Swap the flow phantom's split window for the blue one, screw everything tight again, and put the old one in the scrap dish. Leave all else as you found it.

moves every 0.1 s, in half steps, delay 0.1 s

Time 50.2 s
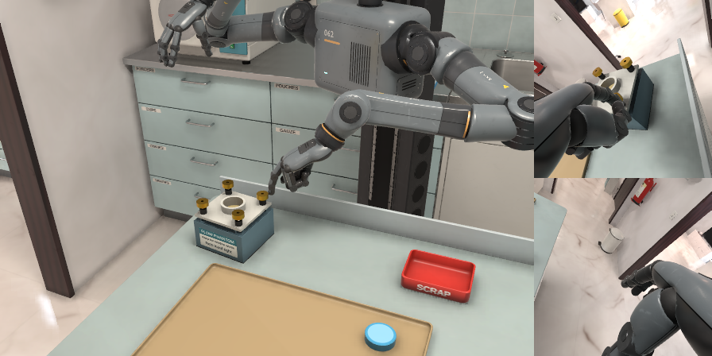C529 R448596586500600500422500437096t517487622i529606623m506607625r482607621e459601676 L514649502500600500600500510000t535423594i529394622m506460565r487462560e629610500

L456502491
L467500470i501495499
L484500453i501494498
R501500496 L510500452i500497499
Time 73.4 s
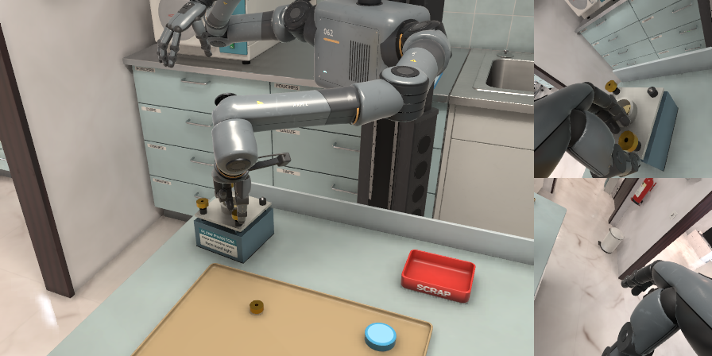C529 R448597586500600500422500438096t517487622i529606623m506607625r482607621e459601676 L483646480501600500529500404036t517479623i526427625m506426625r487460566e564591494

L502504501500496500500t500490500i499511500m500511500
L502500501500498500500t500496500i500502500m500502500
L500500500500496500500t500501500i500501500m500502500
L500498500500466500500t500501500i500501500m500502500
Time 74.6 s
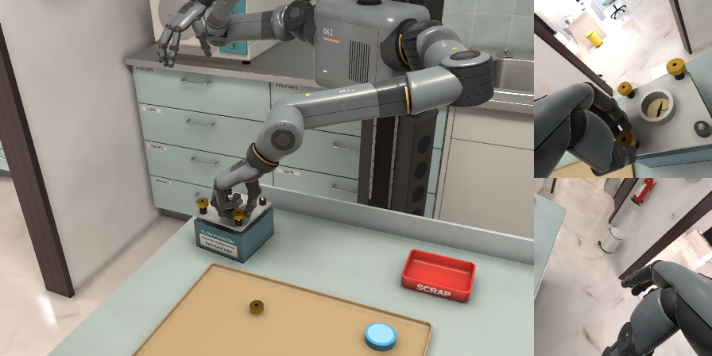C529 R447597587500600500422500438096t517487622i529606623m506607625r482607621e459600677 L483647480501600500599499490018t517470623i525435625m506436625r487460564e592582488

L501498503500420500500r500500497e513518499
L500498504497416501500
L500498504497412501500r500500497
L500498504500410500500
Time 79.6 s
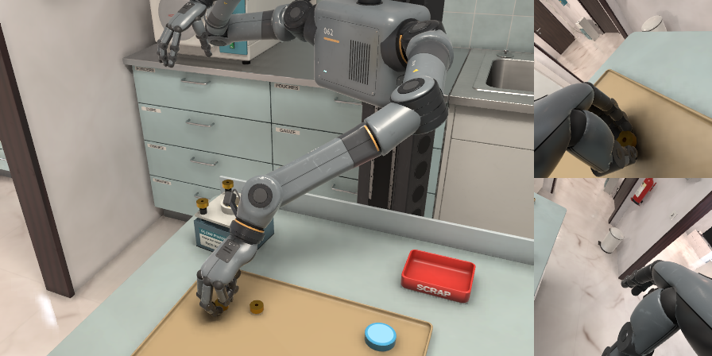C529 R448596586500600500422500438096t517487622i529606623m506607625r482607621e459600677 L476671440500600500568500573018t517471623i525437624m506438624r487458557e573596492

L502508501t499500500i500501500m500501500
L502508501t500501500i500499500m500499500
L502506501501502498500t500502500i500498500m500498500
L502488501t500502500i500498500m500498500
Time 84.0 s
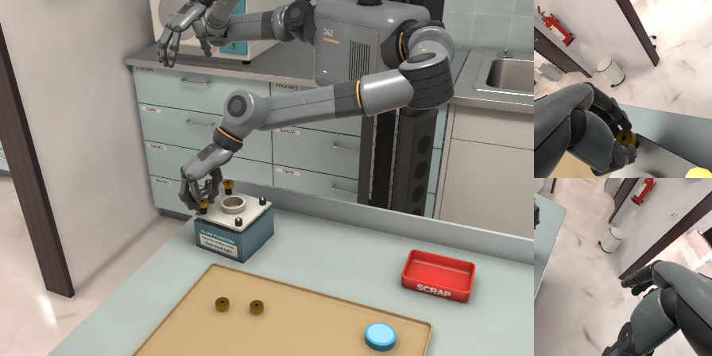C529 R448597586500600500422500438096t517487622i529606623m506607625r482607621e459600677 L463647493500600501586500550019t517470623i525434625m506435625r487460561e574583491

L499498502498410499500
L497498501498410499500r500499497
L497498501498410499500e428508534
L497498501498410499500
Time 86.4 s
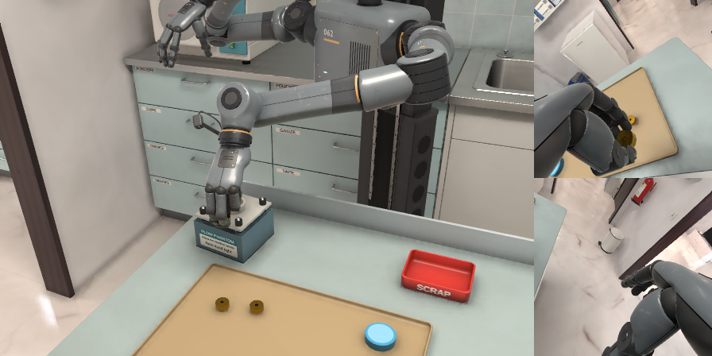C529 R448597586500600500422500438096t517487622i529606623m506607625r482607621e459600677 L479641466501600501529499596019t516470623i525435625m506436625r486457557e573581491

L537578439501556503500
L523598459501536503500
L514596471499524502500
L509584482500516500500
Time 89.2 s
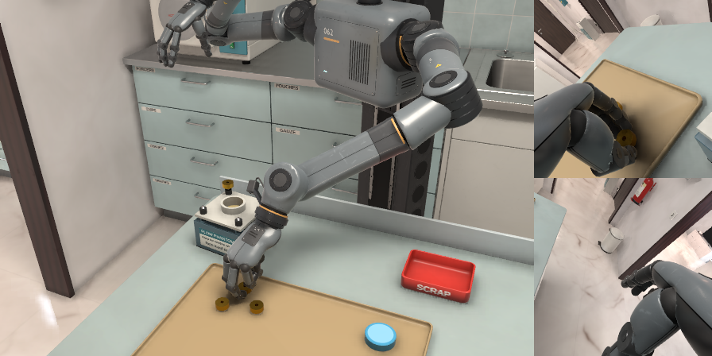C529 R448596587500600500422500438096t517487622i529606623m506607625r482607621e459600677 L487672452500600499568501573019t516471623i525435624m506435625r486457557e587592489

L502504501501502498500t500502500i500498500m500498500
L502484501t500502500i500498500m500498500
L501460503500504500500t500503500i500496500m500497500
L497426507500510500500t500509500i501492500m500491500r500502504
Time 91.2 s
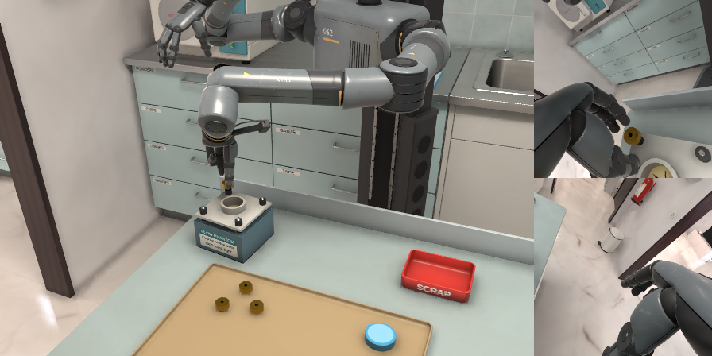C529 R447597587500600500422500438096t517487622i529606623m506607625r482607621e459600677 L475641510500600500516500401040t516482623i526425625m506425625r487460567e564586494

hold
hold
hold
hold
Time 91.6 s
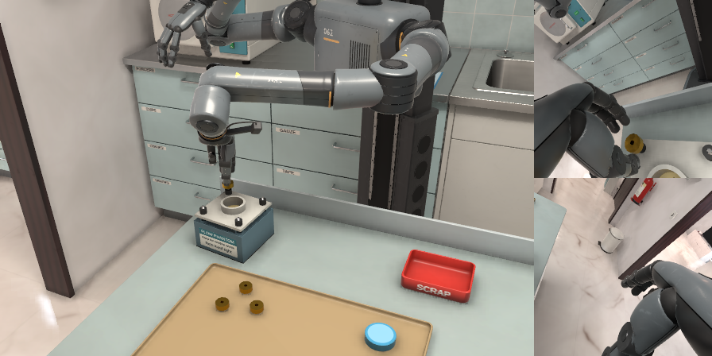C529 R448597586500600500422500438096t517487622i529606623m506607625r482607621e459600677 L475642512500600500506500400040t516482623i526425625m506425625r487460567e559588496

L499500502
hold
hold
L502502501
L502512501
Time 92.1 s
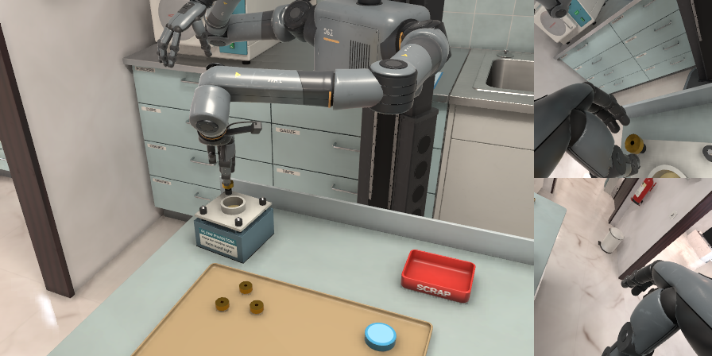C529 R448597586500600500422500438096t517487622i529606623m506607625r482607621e459600677 L475642512500600500506500400040t516482623i526425625m506425625r487460567e559588496

L500524500t501498501i500502500m500503500e497502501
L499526502t501497500m500502499
L499520502t501499500m500502500
L500514500500498500500t500494500i499506500m500506500
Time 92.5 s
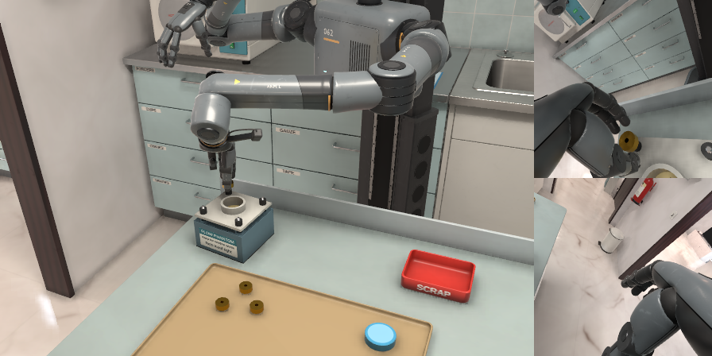C529 R448597586500600500422500438096t517487622i529606623m506607625r482607621e459600677 L475647512500600500506500400036t517479623i526427625m506427624r487460567e559589497

Lt500489500i499511500m500511500
Lt500497500i500502500m500501500
L502498501500496500500i500501500m500501500
L502498501500464500500t500502500i500501500m500504500
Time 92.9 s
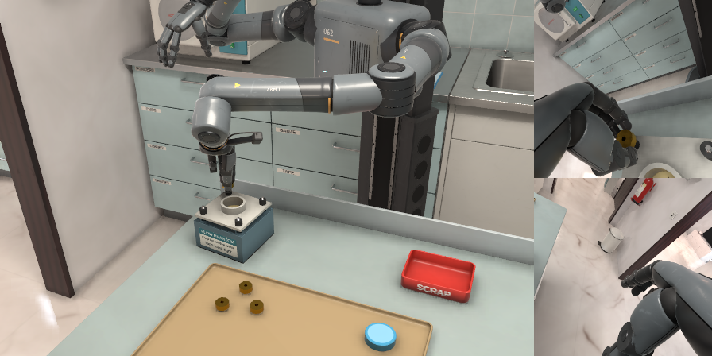C529 R448597586500600500422500438096t517487622i529606623m506607625r482607621e459600677 L475648512500600500508500400024t517473623i525433625m506433624r487460567e559589497

L502498501500430500500t500496499i500504499m500504499
L504498500500414500500t501489498i499507499m500506498r500500497e579476469
L504498500500410500500t500496500i500504500m500502500r500500501
L504498501500412500500t501500500i500501500m500502500r500500501
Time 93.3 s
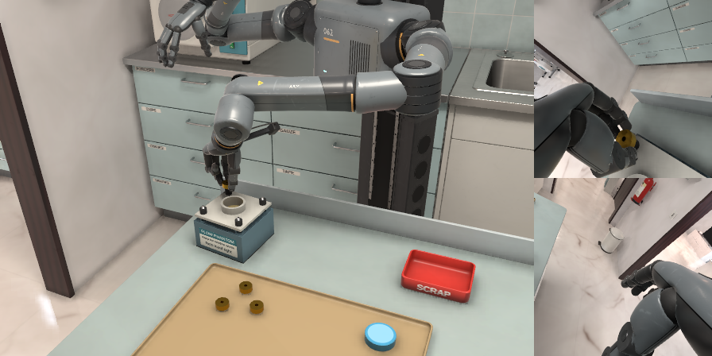C529 R448596586500600500422500438096t517487622i529606623m506607625r482607621e459600677 L475647512501600499555499417020t517471623i525435624m506435624r487460565e570587492

L502498501500416500500t501495499i500503499m500505499r500500499
L502500501499420502500t501489497i500505498m500508497r500500497e540456497
L502500501499424502500t501488497i500506498e529472498
L502500501502426501500t501488497i499506498m500508497r500500497
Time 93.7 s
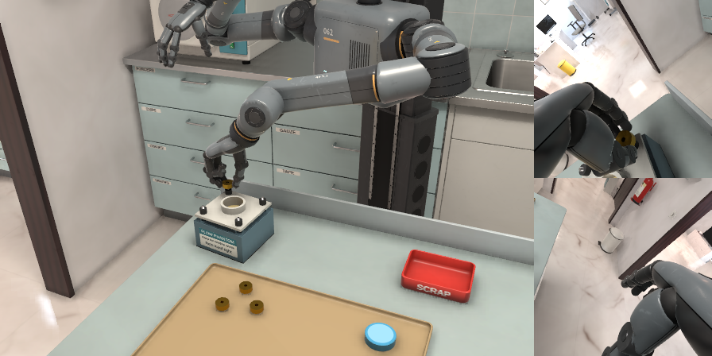C529 R448597587500600500422500438096t517487622i529606623m506607625r482607621e459600677 L475647513501600499593499463018t517470623i525436624m506435625r487460564e582579490

L502500501502424501500m500509497r500500497
L501500503499422502500
L501500503497416501500r500500497
L501500503498410499500
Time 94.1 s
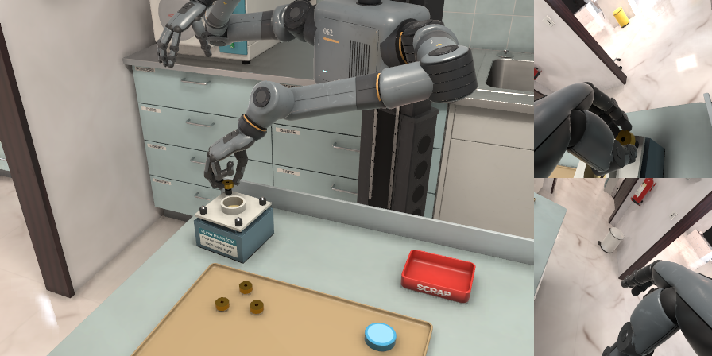C529 R448597586500600500422500438096t517487622i529606623m506607625r482607621e459600677 L475647513500600500598499520018t517470623i525436624m506435625r487460561e584580489

L501500503500408500500
L501500503498408499500r500499498
L501500503498410499500e427512521
L501500503498410499500
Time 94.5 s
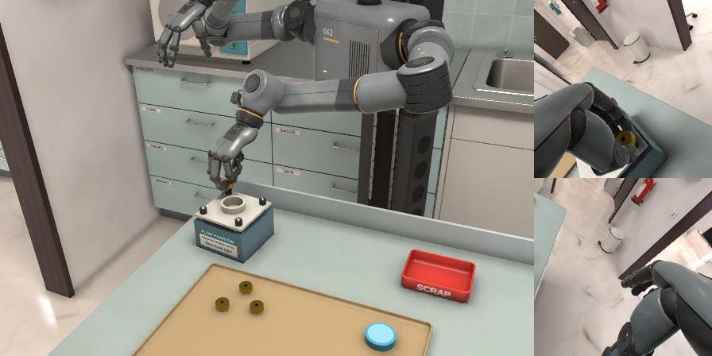C529 R447597586500600500422500438096t517487622i529606623m506607625r482607621e459600677 L475647513500600501557500582018t518469623i525436624m506435625r487459558e570586492

L501498503499408497500t500490497r500499498
L501498503499408497500e421510537
L501496503499410497500e424482541
Re501496503 L501496503499416497500e431458544
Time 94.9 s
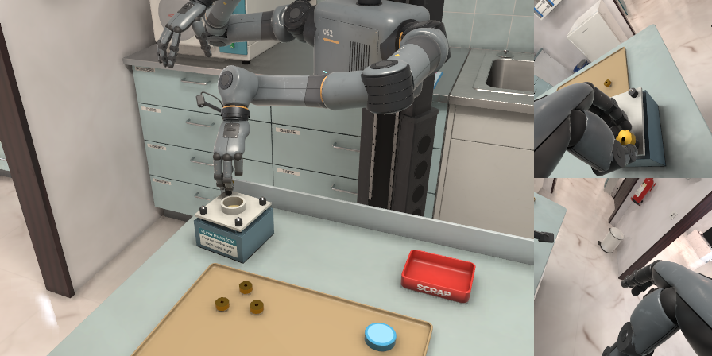C529 R447597586500600500422500438096t517487622i529606623m506607625r482607621e459600677 L474647513499600501501499600018t518470623i525436624m506435625r487458557e558588497

L503496503499446497500
L503496503
hold
hold
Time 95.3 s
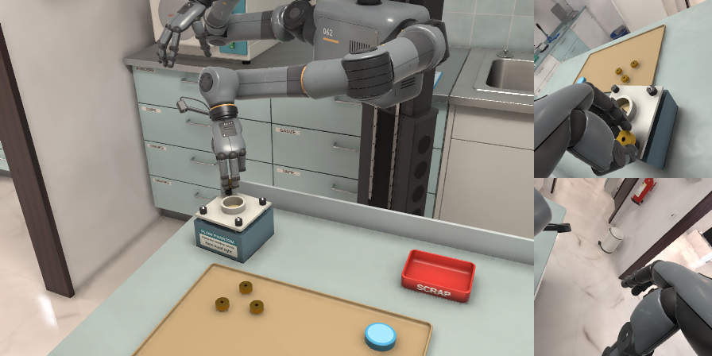C529 R447597586500600500422500438096t517487622i529606623m506607625r482607621e459600677 L474646513500600501470499595018t518470623i525436624m506435625r487458556e549583503

L503498503498500499500t499491498i500505499m500508497r500499500
Lt499493498i500503499m500506497
L498494495500508500500e505476498
L498484482500524500500t500492498i500502500e519456490
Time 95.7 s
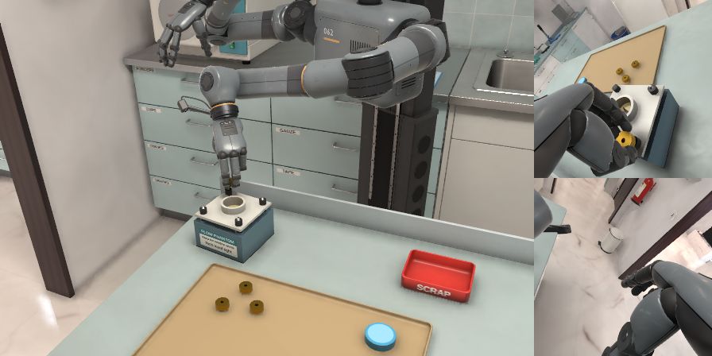C529 R448597587500600500422500438096t517487622i529606623m506607625r482607621e459600677 L475646514500600500470500596018t517471623i525437624m506436625r486457556e549583503

L500480461500536500500t501491498m500506498e536460480
L500488435500542500500e550480471
L497496411502546501500t501490497i500503499
L497502393502550501500t501489497i500504499m500507497
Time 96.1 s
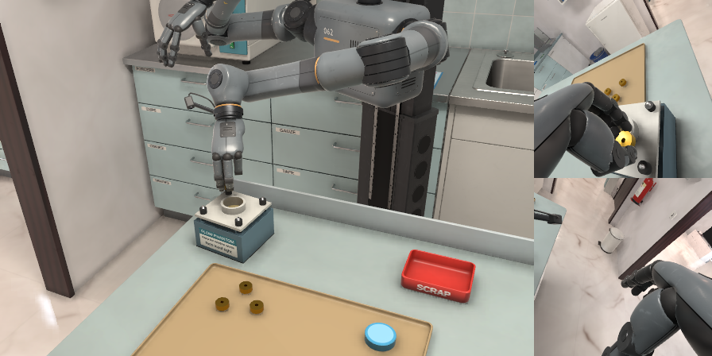C529 R448596587500600500422500438096t517487622i529606623m506607625r482607621e459600677 L474643503500600500498500600018t517471623i525437624m506436625r486457556e555576499

L496502386501554503500t501488497i500505499m500508497
L496502385499556502500
L496504385499554502500
L496510385499554502500
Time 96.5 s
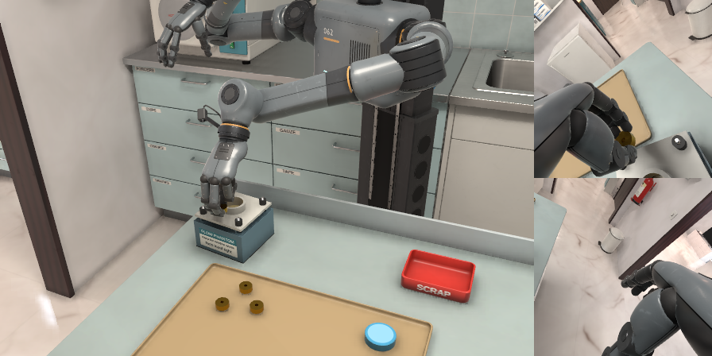C529 R448597586500600500422500438096t517487622i529606623m506607625r482607621e459600677 L474644479501600500537500593018t517471623i525437625m506436625r486457556e570576493

L497532400499546502500
L496566428501534503500
L497588454501522503500e496538499
L500586468499514502500
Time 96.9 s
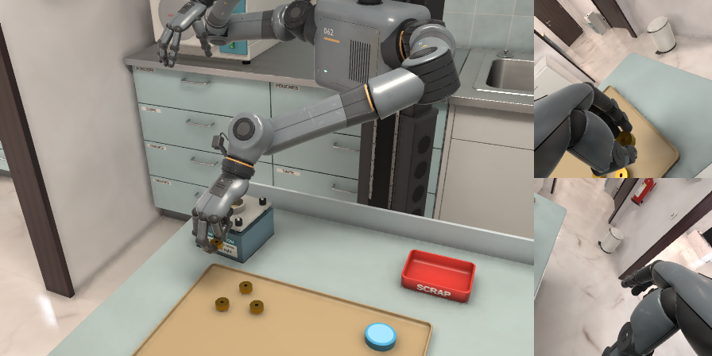C529 R448597586500600500422500438096t517487622i529606623m506607625r482607621e459600677 L473654460501600500563499578018t517471623i525437625m506436625r486457556e576581490

L499574480499510502500
L500564489
L500550496499502502500
L501534498t501490498i500503499m500507498
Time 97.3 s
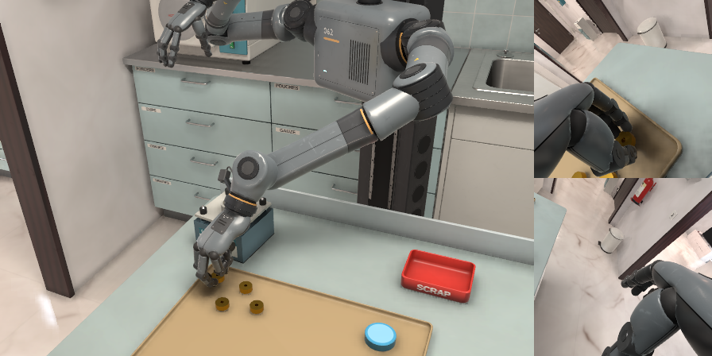C529 R448597586500600500422500438096t517487622i529606623m506607625r482607621e459600677 L473669456501600500568500573018t517471623i525437625m506436625r486457556e573589491

L499522502t500492498i500502499m500506498
hold
Lt501490497i500502499m500506498
Lt501489497i500504499m500507497
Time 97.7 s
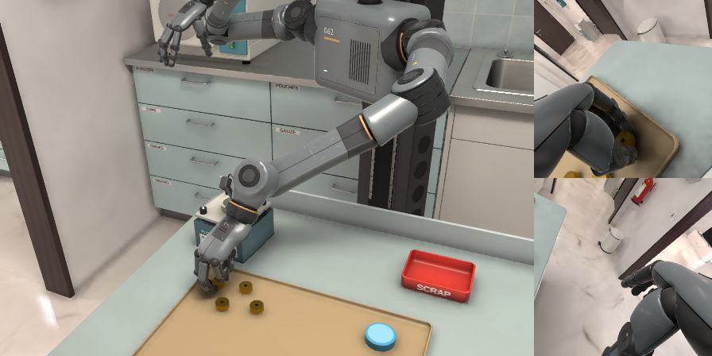C529 R448596587500600500422500438096t517487622i529606623m506607625r482607621e459600677 L473671456500600499568501573018t516471623i525437624m506436625r486457556e573591491

Lt501487496m500508497
L498500499500500500500
hold
hold
L500502500
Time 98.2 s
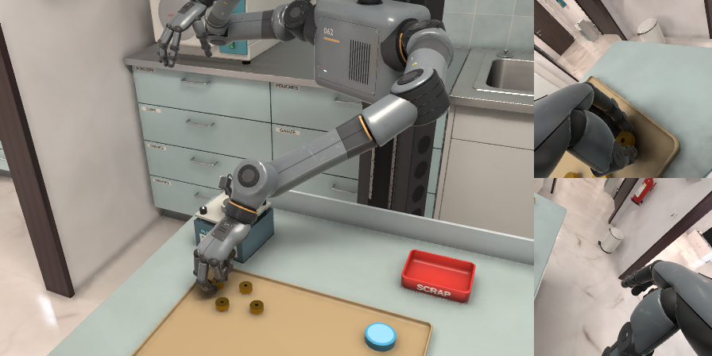C529 R448597586500600500422500438096t517487622i529606623m506607625r482607621e459600677 L472671456500600499568501573018t517471623i525437624m506436625r486457556e573591491

hold
L500500500
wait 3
L502504501500498500500t501490498i500503499m500506498
L502508501502496501500t500496499i500501499m500502499
L502510501503500499500t500501500i500499500m500499500
L502506501t500501500i500499500m500499500
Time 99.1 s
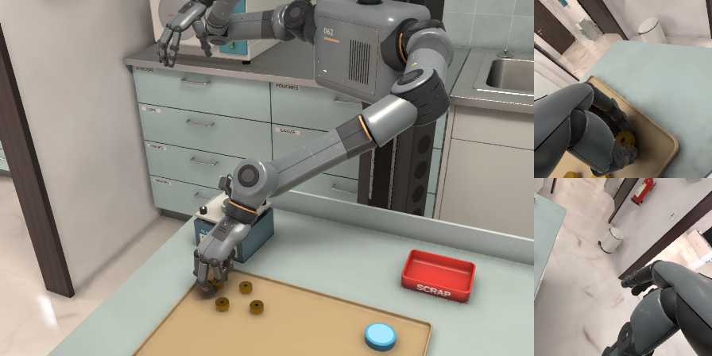C529 R448596587500600500422500438096t517487622i529606623m506607625r482607621e459600677 L473671456499600499567501574018t517471623i525437624m506435625r486457556e573592491

L502488501t500502500i500498500m500499500
L501462503t500501500i500499500
L501430509t500503500i500497500m500497500
L503412519500498500500t500503500i500496500m500496500r500501503
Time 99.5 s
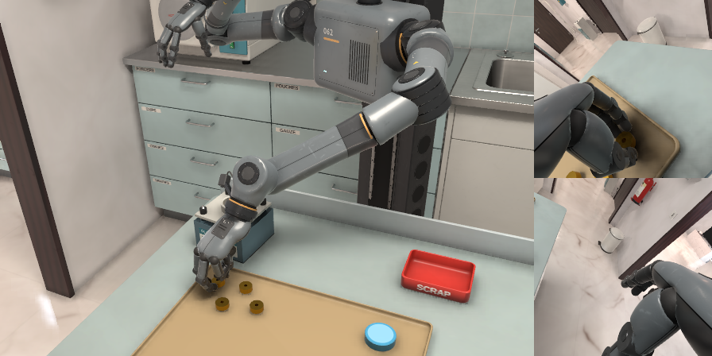C529 R447597586500600500422500438096t517487622i529606623m506607625r482607621e459600677 L473668456500600500568500574022t516473623i525435624m506434625r486457556e574590491

L507400531500496500500t500509501i501491501m500491500r500501505e523442496
L508400544500494500500t500504501i500496501m500497500r500501505
L511428571501490498500t500508501i501493501m500494500r500501505
L515464597501486498500t500502500i500498500m500499500r500501505
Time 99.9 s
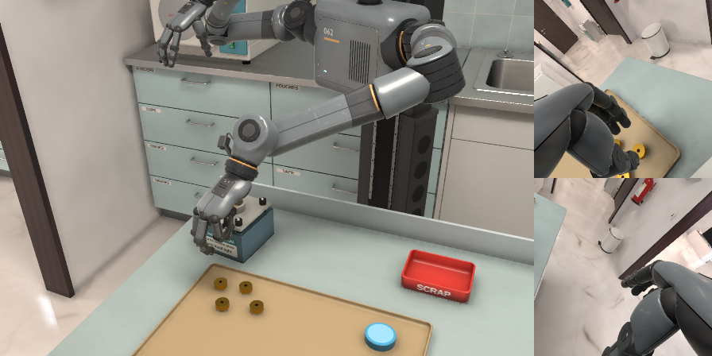C529 R448597586500600500422500438096t517487622i529606623m506607625r482607621e459600677 L474648462499600500566501575035t516479624i526428625m506427625r487458561e579579490

L517488604501484498500t500507500i501493500m500493500r500501504
L515496598501484498500t500501500i500499500m500499500r500501503
L513500587501486498500t500506500i501494500m500495500
L512500572501490498500t501502500i500499500m500499500e486494503
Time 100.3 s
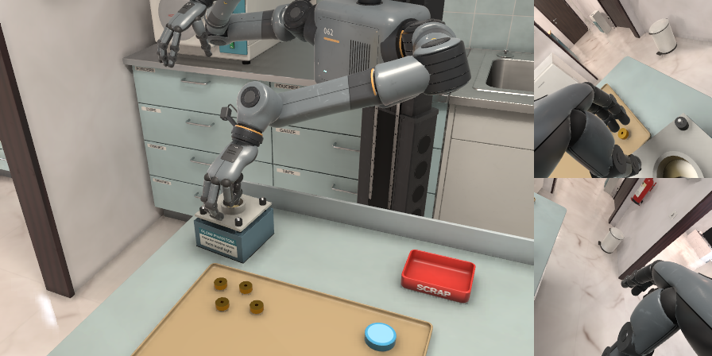C529 R448596586500600500422500438096t517487622i529606623m506607625r482607621e459600677 L477643483500600500557500582045t516484624i526423625m506422625r487459566e580576490

L510500556500492500500t501507500i501493500m500493500e488490504
L507502542500494500500t500511500i501490500m500489500e488494504
L503502525t500516500i501484500m500484500e490500503
Lt500515500i501485500m500485500e496504500
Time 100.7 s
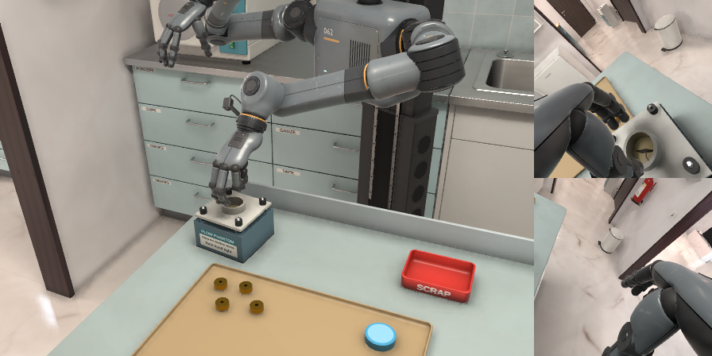C529 R448597587500600500422500438096t517487622i529606623m506607625r482607621e459600677 L479643496499600500551501586062t517493624i527414625m506414625r487460566e577575491

L500500500501500498500
hold
hold
L500516500t500498500i500501500m500502500
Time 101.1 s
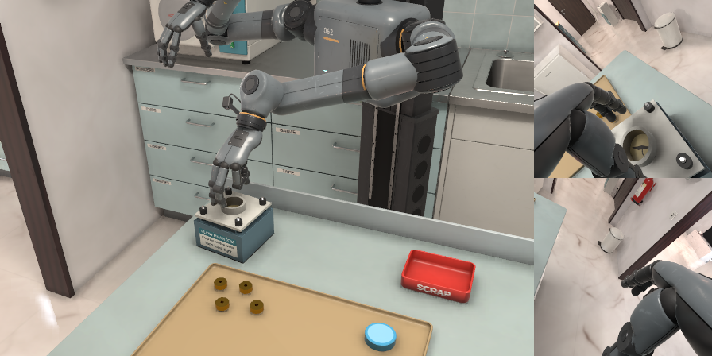C529 R448597586500600500422500438096t517487622i529606623m506607625r482607621e460600677 L479643497500600500551500586087t517505624i528402625m506402625r487460566e577576491

L499532497t500496500i500504500m500504500
L499536497m500504500
L498530499t500495500i500505500m500506500
L499518502t500491500i499509500m500511500
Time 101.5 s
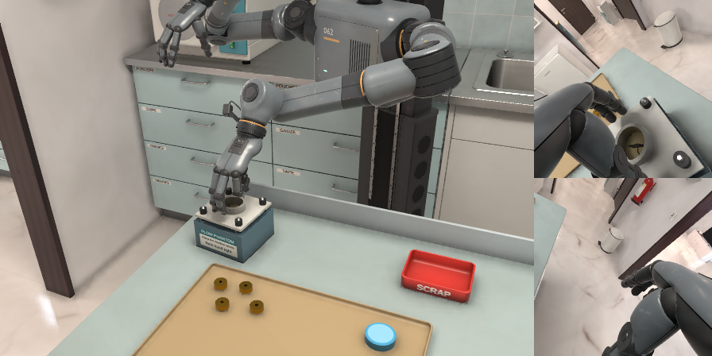C529 R448597586500600500422500438096t517487622i529606623m506607625r482607621e460600677 L479648496500600500551500586080t517502624i528405625m506405625r487460566e576578491

Lt500490500i499510500m500512500
Lt500491500i499510500m500512500
Lt500491500i499510500m500511500
Lt500492500i499510500m500505500
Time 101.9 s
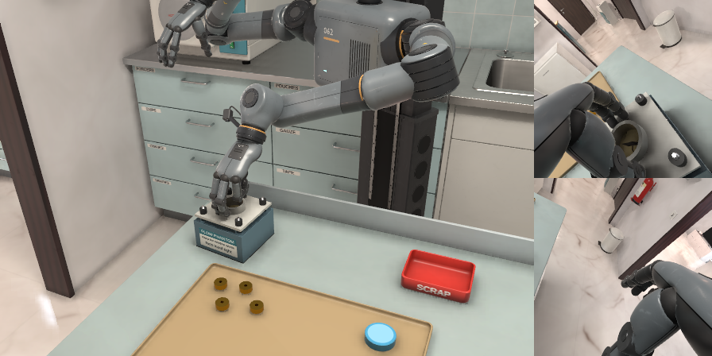C529 R448597586500600500422500438096t517487622i529606623m506607625r482607621e459600677 L479651497500600500551500586059t517492624i527416625m506417625r487460566e576580491

Lt500492500i500504500m500505500
Lt500502499m500502499
Lt500496499i500503499m500505499r500500499
Lt501488499i499508499m500508498r500500497
Lt501482498i499509498m500509498
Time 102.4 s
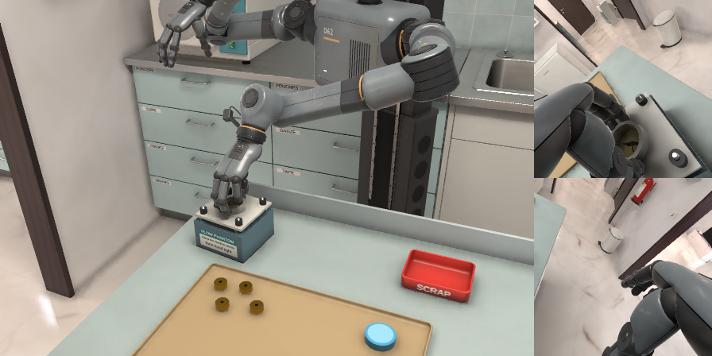C529 R448597586500600500422500438096t517487622i529606623m506607625r482607621e460600677 L479651496500600500551500586048t517488624i526423625m506424625r487460566e576580491

L500498500500498500500r500500497
Lt501480497i499511498m500511497r500500497
Lt501481497r500500497
L500500500500502500500r500500497
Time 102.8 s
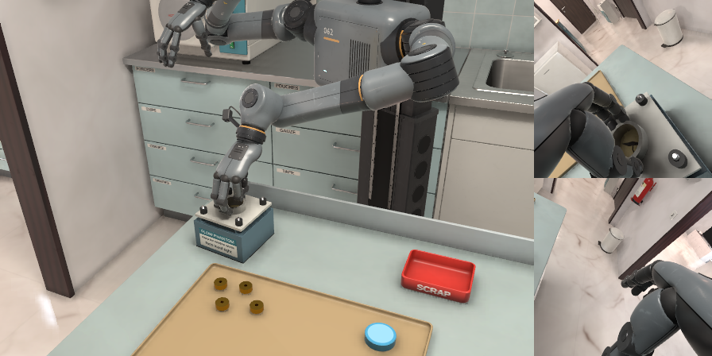C529 R448597586500600500422500438096t517487622i529606623m506607625r482607621e460600677 L479651496500600500550500586046t517487624i526425624m506424625r487460562e575580491

Lr500500497
hold
L502498501
Lr500499498
hold
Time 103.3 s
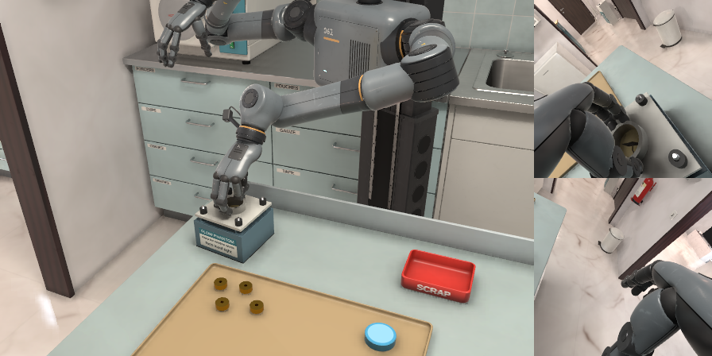C529 R448597586500600500422500438096t517487622i529606623m506607625r482607621e460600677 L479651496500600500551500586046t517487624i526425624m506425625r487460559e576580491

hold
Lr500499499
L502496501
hold
hold
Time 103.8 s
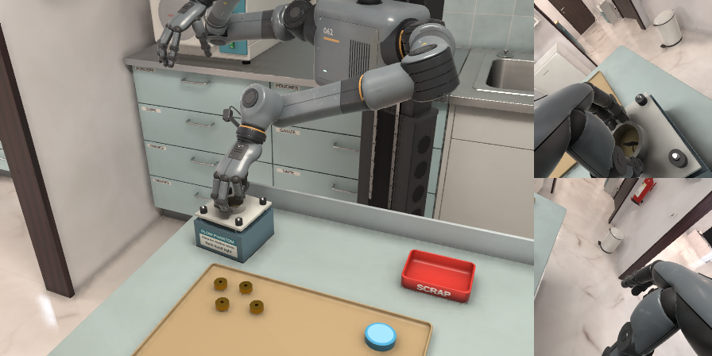C529 R448597586500600500422500438096t517487622i529606623m506607625r482607621e460600677 L479651496500600500551500586046t517487624i526425625m506425625r487458557e576579491

hold
L502496501
L502492501
L502488501
L502486501
L502486501
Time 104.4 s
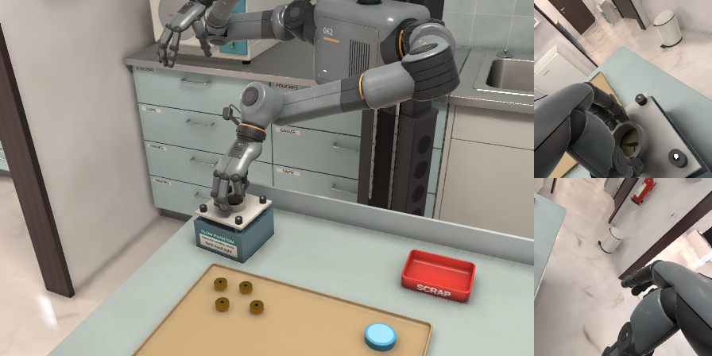C529 R447597586500600500422500438096t517487622i529606623m506607625r482607621e460600677 L479649496500600500551500586046t517487624i526425625m506425625r487458557e576579491

L500486500
L500486500
L502486501
L502486501e502490501
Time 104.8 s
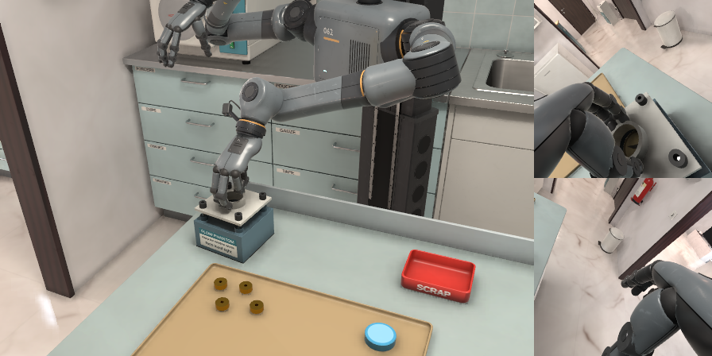C529 R448597586500600500422500438096t517487622i529606623m506607625r482607621e460600677 L479647496500600500551500586046t517487624i526425625m506425625r487458557e576578491

L500488500e502488501
L500488500e502490501
L502486501
L502488501
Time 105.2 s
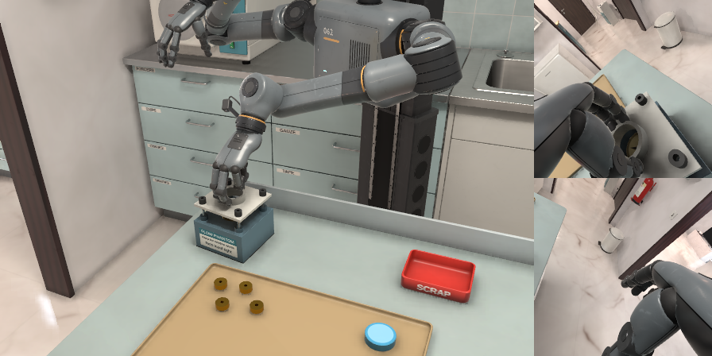C529 R448597586500600500422500438096t517487622i529606623m506607625r482607621e459600677 L479644496500600500551500586046t517487624i526425625m506425625r487458557e577576491

L500494500
hold
hold
L500498500
L502494494
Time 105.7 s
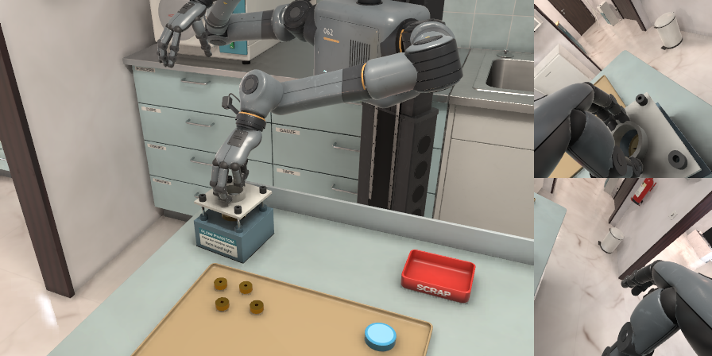C529 R448597586500600500422500438096t517487622i529606623m506607625r482607621e459600677 L479643496500600500551500586046t517487624i526425625m506425625r487458557e577575491

L508488486
L516486470
L526492452
L535498432
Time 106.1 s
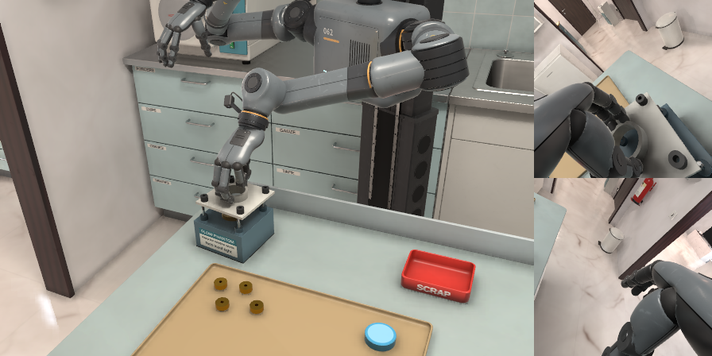C529 R448597587500600500422500438096t517487622i529606623m506607625r482607621e459600677 L481641492500600500551500586046t517487624i526425625m506425625r487458557e580575490

L541500417e558492495
L548500407e556490499
L549500403e556492501
L549504403e551498501
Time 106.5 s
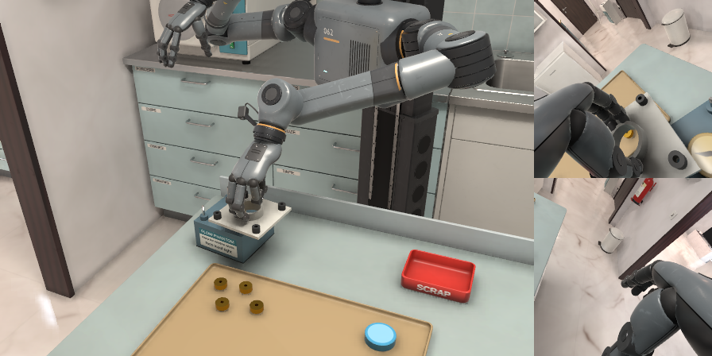C529 R448597586500600500422500438096t517487622i529606623m506607625r482607621e459600677 L491641473500600500551500586046t517487624i526425625m506425625r487458557e591573489

L549508403e542502502
L548520407e533504503
L544536410499500502500e523512501
L543546414e513516499
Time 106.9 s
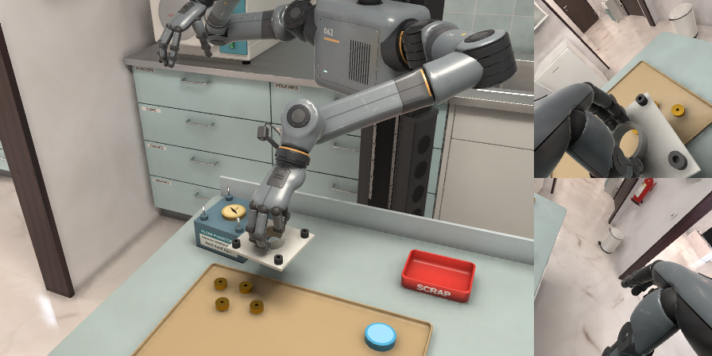C529 R448597586500600500422500438096t517487622i529606623m506607625r482607621e459600677 L501645453500600500551500586046t517487624i526425625m506425625r487458556e600574490

L542548416e507514498
L542548422
L537544429
L530544441
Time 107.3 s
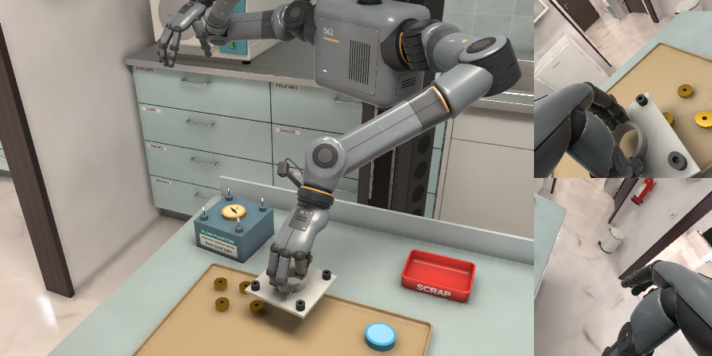C529 R448597586500600500422500438096t517487622i529606623m506607625r482607621e459600677 L510655435500600500551500586045t517487624i526425625m506425625r487458556e602577490

L522546455
L516546470
L507544488
L503536497
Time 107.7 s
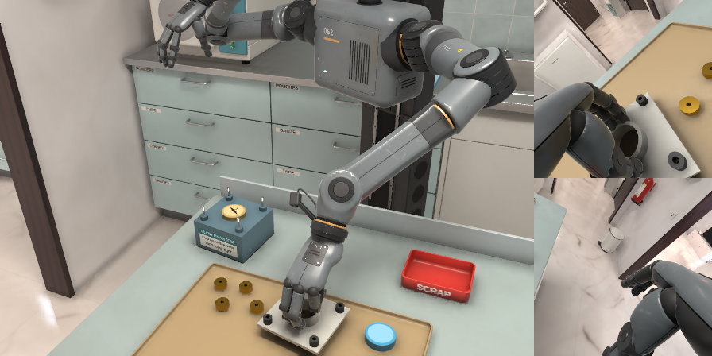C529 R448597586500600500422500438096t517487622i529606623m506607625r482607621e459600677 L515665426500600500551500586045t517487624i526425625m506425625r487458556e600582489

L499526502
L500516500
hold
Lt503480498i499508499r500499500
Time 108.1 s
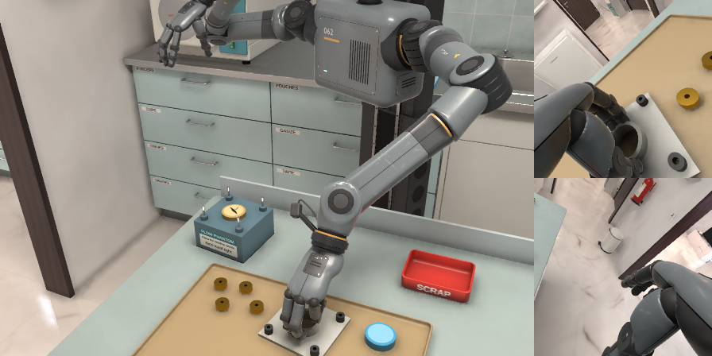C529 R448596587500600500422500438096t517487622i529606623m506607625r482607621e459600677 L515670426500600500551500586045t516487623i526426624m506425624r487458556e599585489

hold
hold
L501500498
hold
L498502499
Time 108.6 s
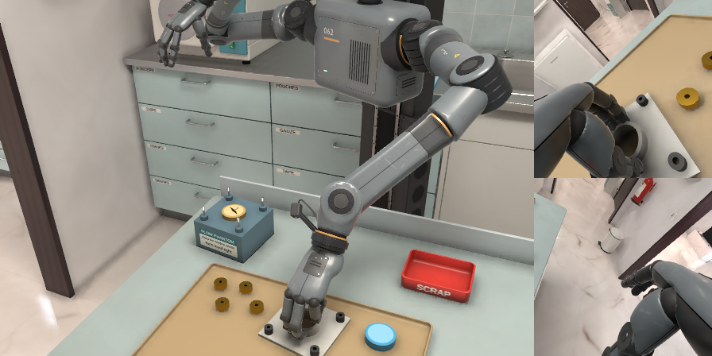C529 R448597587500600500422500438096t517487622i529606623m506607625r482607621e459600677 L515670426500600500551500586045t517487624i526425625m506425624r486457556e599585489

hold
hold
hold
L500500500
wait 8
L501504503500498500500t500490499i500505499m500506499
L501508503500496500500t499500500i500501500m500501500
